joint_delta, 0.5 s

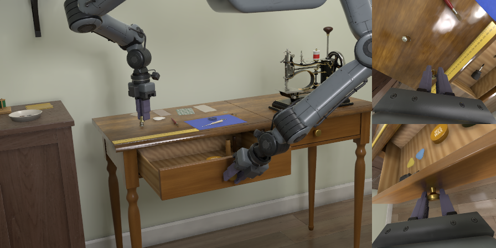R joints -38 2 -52 77 33 5 -151, 105 66 34, 67 32 -67, 1 -90 -43, 29. L joints 59 41 -86 87 -72 -22 -113, 460 239 178, 0 0 -100, -90 -43 0, 16. Torso joints 553. Base. Camera -1136 665 572, 91 -33 -25, -36 -93 -5

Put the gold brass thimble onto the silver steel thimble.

R497501500500501499500490 L534389506256510551469496 B500500500
